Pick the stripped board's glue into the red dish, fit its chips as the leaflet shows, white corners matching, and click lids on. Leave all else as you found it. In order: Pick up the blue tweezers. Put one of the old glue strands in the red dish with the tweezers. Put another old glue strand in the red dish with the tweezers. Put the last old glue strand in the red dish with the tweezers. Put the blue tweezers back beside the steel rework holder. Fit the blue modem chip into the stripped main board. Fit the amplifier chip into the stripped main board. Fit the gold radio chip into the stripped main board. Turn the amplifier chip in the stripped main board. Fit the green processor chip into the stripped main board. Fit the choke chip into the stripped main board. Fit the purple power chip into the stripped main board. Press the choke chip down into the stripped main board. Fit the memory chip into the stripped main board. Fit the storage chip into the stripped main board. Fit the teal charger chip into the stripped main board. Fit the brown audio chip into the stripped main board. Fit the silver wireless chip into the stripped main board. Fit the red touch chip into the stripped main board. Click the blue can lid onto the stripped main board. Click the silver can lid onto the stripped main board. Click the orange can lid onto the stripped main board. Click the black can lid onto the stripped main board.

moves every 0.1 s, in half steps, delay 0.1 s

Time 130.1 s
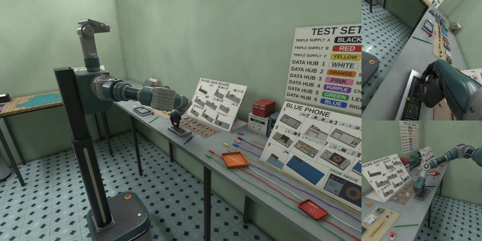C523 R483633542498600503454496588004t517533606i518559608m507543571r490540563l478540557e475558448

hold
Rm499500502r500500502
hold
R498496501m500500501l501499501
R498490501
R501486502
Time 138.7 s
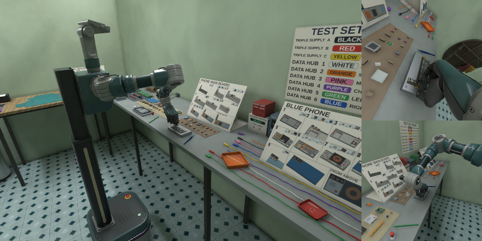C523 R481631541505600498548496412000t518535606i518557608m507544570r490541562l479540557e486543498

R488510481m500500501
R493510493
hold
hold
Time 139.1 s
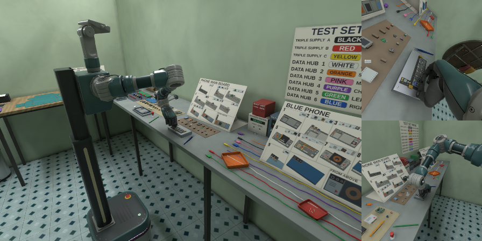C523 R480633538504600497548496413000t518535606i518557608m507544571r490541562l479540557e486544496

hold
R497502502500498500500
R496506505
hold
hold
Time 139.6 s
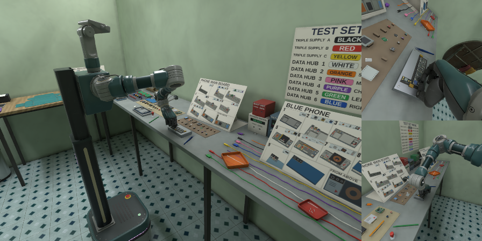C523 R479633539504600497549496413000t518535606i518557608m507544571r490541562l479540557e486544497

hold
Rt500499500i500501500
Rt500498500i500502500
Rt500497500i500503500
Rt500497500i499505500m500500501r500500502l500500501
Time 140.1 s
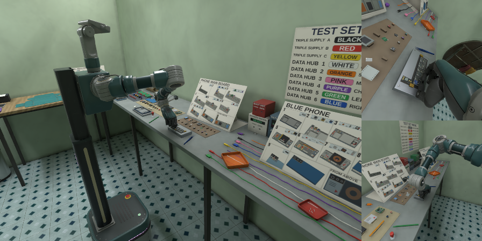C523 R479633539504600497549496413003t518534606i518559608m507544571r490541562l479540557e486545497

Rm500500502l500500502
Rm499500503
Rr500500502
Rr500499501l500499501
R496498500r500499501
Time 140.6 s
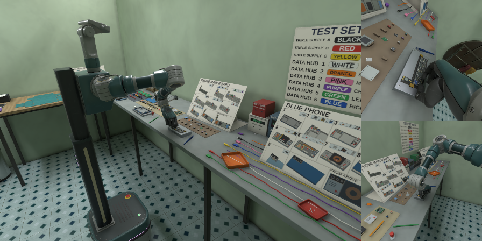C523 R479633539504600497549496413007t517532606i518563608m506544574r490541565l479539559e486545497

R496492500
R493486500
R494488499
hold
hold
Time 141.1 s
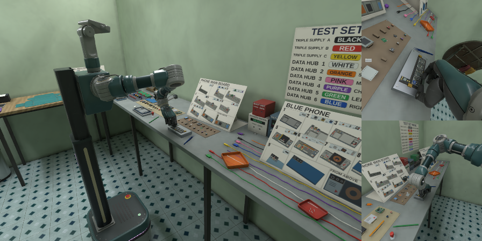C523 R479632538504600497549496413007t517532606i518563608m506544574r490540566l479539559e486544497

hold
R499496510500490500500t500504501i501495500
R502494518500478500500
R504494526500468500500i501495500
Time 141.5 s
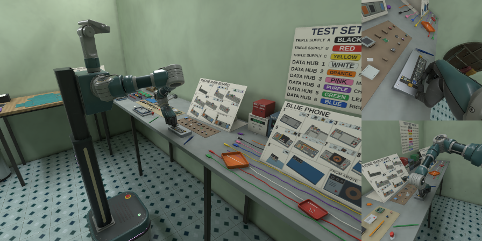C523 R479631540504600498555496417002t517535607i518560608m506544574r490540566l479539559e486543497

R504498528500464500500t500502500i500497500
R505500530501460497500
R505502530501460497500t500497499i500499499
R506502529502460499500t500499498i500497498m500500498r500500499l500501499
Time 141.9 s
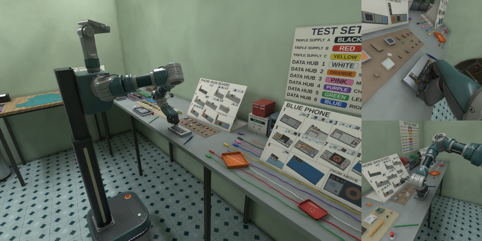C523 R481631546506600499575495434000t517536607i519558608m506543574r490540566l479539559e486542500

R507500531500460500500t500498500i500499500m500500501r500500501l500500501e499486506
R506500532500458500500t500502499i500498499m500500499r500500499l500500499e499486503
R506502532500458500500m500500498r500500498l501500498e501500494
R505502530502460499500t500502500i500501500m500500501r499500500l501500500e504516481
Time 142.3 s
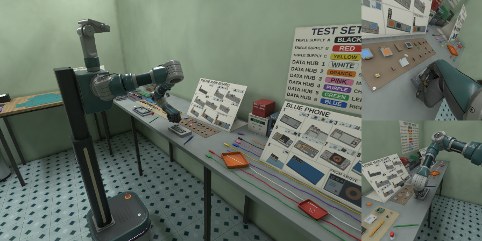C523 R483632553506600500591495459000t518536605i519556607m506543572r490540565l479539558e485540501

R506500529502460499500i500499500m500500501
R506500532502460499500t500501500m500500499r500500499l500501500e504506481
R506500532500460500500r500500497l500500498e506514475
R506502532500460500500t500500501i500501501m500500502r500500501l500500501e503516479
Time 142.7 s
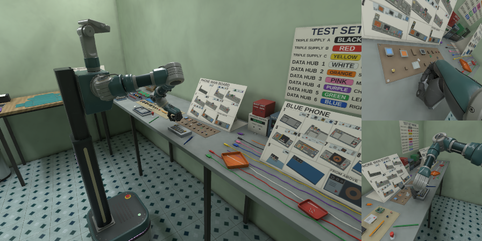C523 R484632559505600502599495485000t518537605i519555607m506543571r490540564l479540558e486542497

R506502532502460499500t500500501m500500502
R506502532503458501500m500500502r500500502l500500502
R506500532503458501500m500501501r500500501
R507500531502460499500
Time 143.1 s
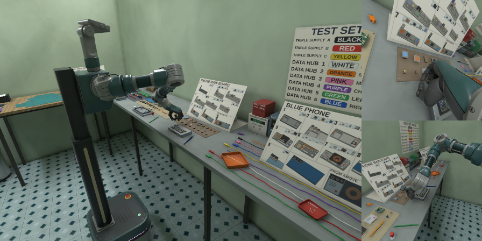C523 R486632565504600504599495515000t518537606i519557608m506543574r490540566l478539560e486542494

R507500531502460499500e500506481
R506500532500460500500e504516472
R506500532501460502500
R506502532503460501500
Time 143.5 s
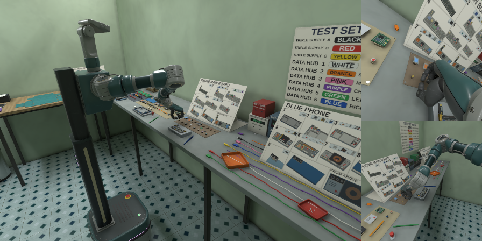C523 R488632571503600505591495541000t518537606i519557608m506544574r490540566l478539560e487544490

R507506531502464499500e500514486
R502512522502476499500e503524489
R500518512e503526493
R498512504e502516499
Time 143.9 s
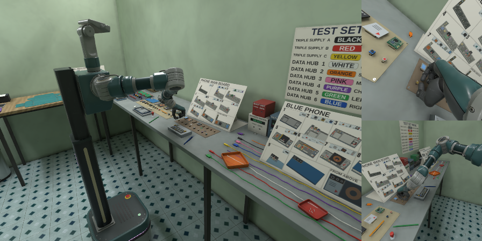C523 R489634576503600506582495557000t518537606i519557608m506544574r490540566l478539560e487546489

Re501510497
R498498501
hold
hold
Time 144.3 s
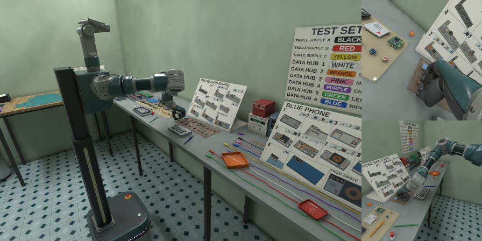C523 R489636576503600506582494557000t518537606i519557608m506544574r490540566l478539560e487548489

hold
R495500503
R494502506
R495506508500502500500
R498508504
R497508502
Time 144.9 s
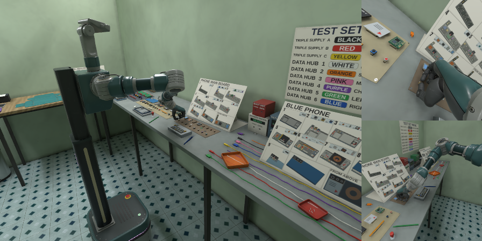C523 R489636577503600506583494556000t518537606i519557608m506544574r490540566l478539560e487549490

R497506499
R497504499
hold
hold
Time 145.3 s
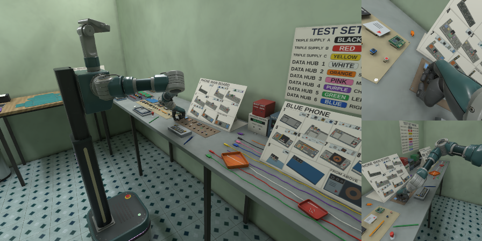C523 R489638577503600506583494556000t518537606i519557608m506544574r490540566l478539560e487550490

R497502499
R498504501
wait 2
Rt500501501i500497500
Rt500504501i500495500
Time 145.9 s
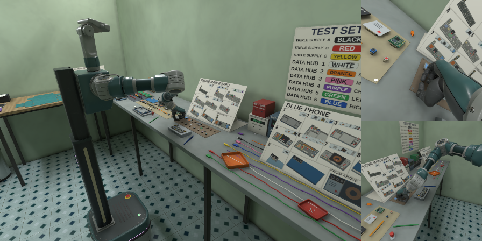C523 R489638577503600506583494556000t518538606i519556608m506544574r490540566l478539560e487550490

hold
Rt500501499i500499499r500500499
R497506499t501502497i501497497m500500497r500500497l501500498
hold
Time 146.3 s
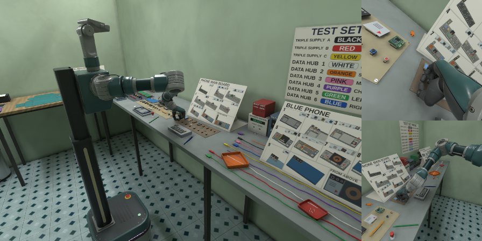C523 R489638577503600506583494556000t517538606i519556608m506544574r490540565l479539559e487550490

Rt501504499i501496499m500500497r500500497l501500497
Rm500500497r500500497
Rm500500497l500500498
hold
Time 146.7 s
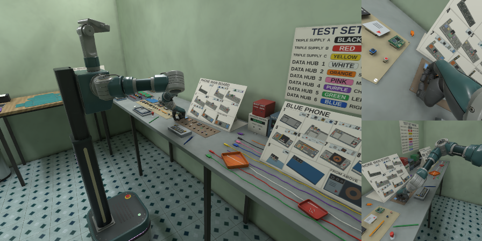C523 R489638577503600506583494556000t518538606i519555608m506544569r490540562l479539556e487550490

Ri500496498m500500497r500501498l500501498
hold
R496500500t500503499i500497498
R497494499r500501500
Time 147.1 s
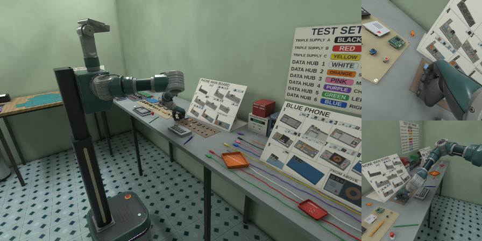C523 R489638577503600506583494556000t517538606i519555608m506544567r490541560l479540554e487550490

R497486499t500502499m500500501
R497478499i500498499m500500502r500501501l500500501
R496480500r500500501
R496488500500502500500m500500502r500500501
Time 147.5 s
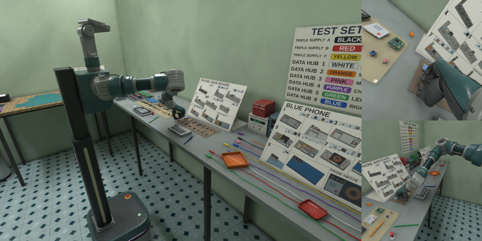C523 R489634577503600506583494556000t517537607i519555608m506544568r490541561l478540555e487548489

Rr500500501l501500501
Rm500500502r500500501
hold
R497496499r500500501l500500501
R498488497
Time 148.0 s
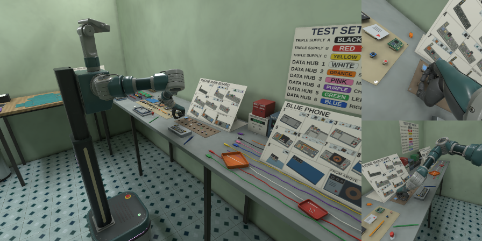C523 R489634577502600506583495555000t517537606i519555608m506544570r490541562l479540556e487548489

R495480489
R492480458499502498500
R488488425
R486496398498504501500e485520394
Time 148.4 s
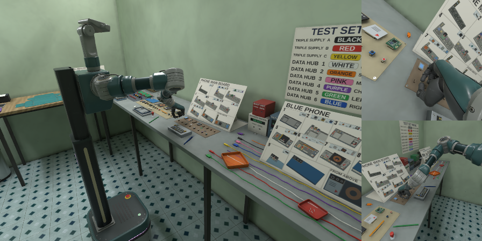C523 R488631569503600506584494554000t517537606i519555608m506544570r490541562l479540557e486546481

R483500390498506501500e478524382
R484500392497506499500e468532381
R485498404499504498500e461526388
R488500425499504498500e464518412
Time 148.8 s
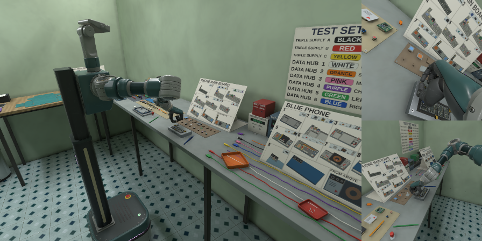C523 R486631547504600505586495551000t517537606i519555608m506544570r490541562l479540557e480552457

R490502447e471510438
R495508473498502501500e484512463
R496512486e491512482
Re496508493
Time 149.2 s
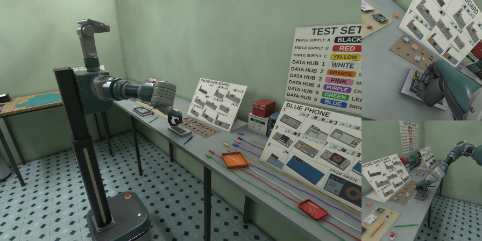C523 R485632540503600504586495550000t517537606i519555608m506544570r490541562l479540557e476554449

hold
hold
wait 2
R500502500
R499506498
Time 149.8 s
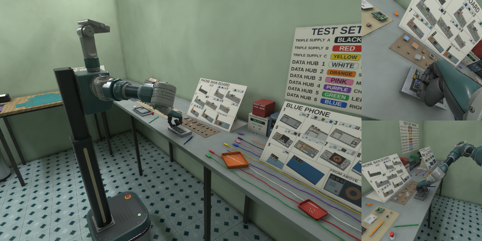C523 R485633539503600504586495550000t517537606i519555608m506544570r490541562l479540557e476554449

hold
Rt500501499i500499500
hold
Rt500499500i500501500
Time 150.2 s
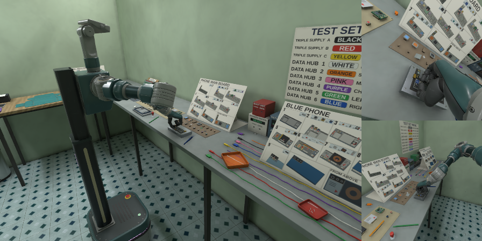C523 R485633539503600504586495550000t517538606i519556609m506544570r490541562l479540557e476554449

Rt500498500
Rt500497500i500502499
Rt500497500i499504499m500500502r500500501l500500501
Ri499504500r500500502l500500502
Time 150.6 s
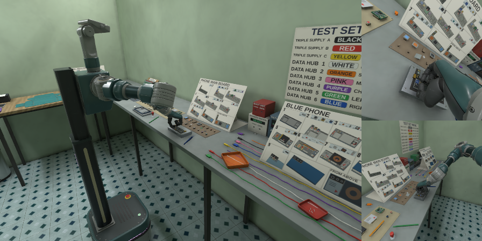C523 R485633539503600504586495550001t517535606i518558608m506544571r490541563l479540557e476554449

Rm500500502
Rm500500502r500500502
Rr500499501l500499501
R498498501r500499501
R499492498
R501486497
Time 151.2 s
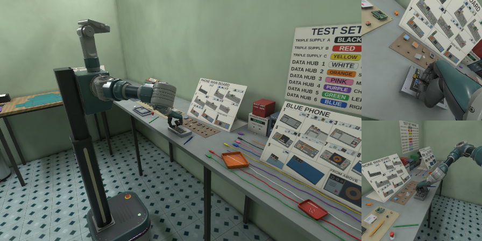C523 R485633539503600504586495550003t517534606i518560608m507544574r490540565l478539559e476554449

R498486497m500500501
R497494499
hold
hold
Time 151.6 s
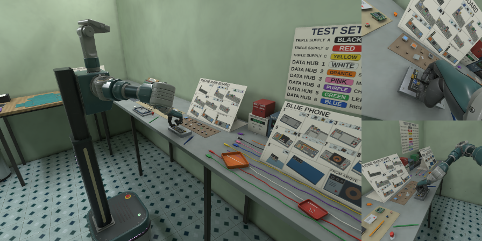C523 R485631538503600504587495550003t517534606i518561608m507543574r490540565l478539559e475554448

hold
R497494499501508494500r500500501
R497490499502516492500
R496488500504526491500
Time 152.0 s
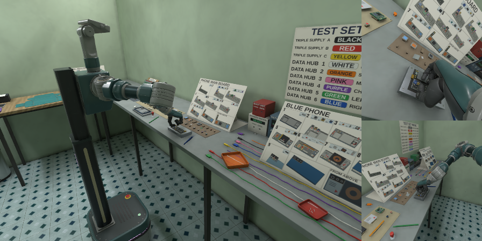C523 R485631538506600504588493547003t517534606i518561608m507543574r490540566l478539559e476554449

R496492500504532488500
R494494501503536486500
R492494503503536486500
R493492504501536487500
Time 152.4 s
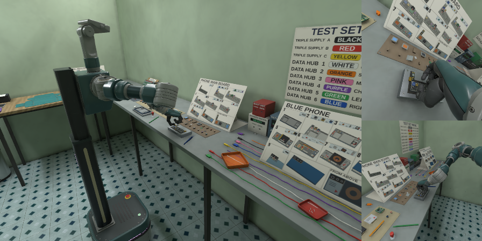C523 R485629538513599505595486529003t517534606i518561608m507543574r490540566l478539559e479556454

R493494504500536486500
R493496504500538486500
R492496505500538486500
R492496505499536487500e515510578
